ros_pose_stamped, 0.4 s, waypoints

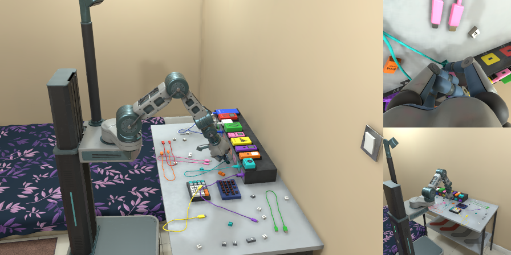R 613 13 34, 41 34 -85, 65 54 53, 0, tips 0 21 128, 8 0 152, 0 -19 96, -7 0 152. Base. Camera 322 -1707 1115, 6 89 -46, 100 -6 2
pose: {position: {x: 0.6133, y: 0.0133, z: 0.0342}, orientation: {x: 0.407, y: 0.870, z: 0.250, w: 0.119}}
gripper: {position: 0.0000}
thumb: {thumb_x: 0.0000, thumb_y: 0.0211, thumb_z: 0.1284}
index: {index_x: 0.0077, index_y: 0.0000, index_z: 0.1520}
middle: {middle_x: 0.0000, middle_y: -0.0188, middle_z: 0.0957}
ring: {ring_x: -0.0073, ring_y: 0.0000, ring_z: 0.1521}
base: {forward: 0.0000, left: 0.0000, turn_left: 0.000}

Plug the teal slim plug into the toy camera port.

pose: {position: {x: 0.6230, y: 0.0126, z: 0.0313}, orientation: {x: 0.425, y: 0.862, z: 0.247, w: 0.123}}
thumb: {thumb_x: 0.0000, thumb_y: 0.0274, thumb_z: 0.1216}
index: {index_x: -0.0091, index_y: 0.0000, index_z: 0.1402}
middle: {middle_x: 0.0000, middle_y: -0.0233, middle_z: 0.0980}
ring: {ring_x: 0.0096, ring_y: 0.0000, ring_z: 0.1400}
